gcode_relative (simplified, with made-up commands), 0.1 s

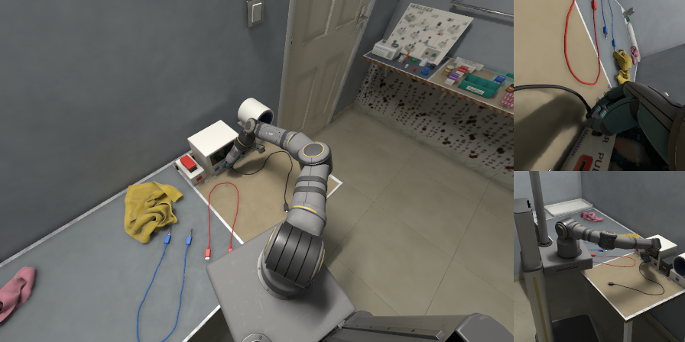R 543 -58 43, 31 9 -95, -27 96 0, 11, tips 14 28 104, 17 52 105, 3 51 104. Base. Head -30 54. Camera 2 121 770, 51 -29 -81, -50 -86 0

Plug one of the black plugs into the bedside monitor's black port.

G91 G1 X1.0 Y-0.6 Z0.0 A0.0 B0.0 C0.0 S0.3
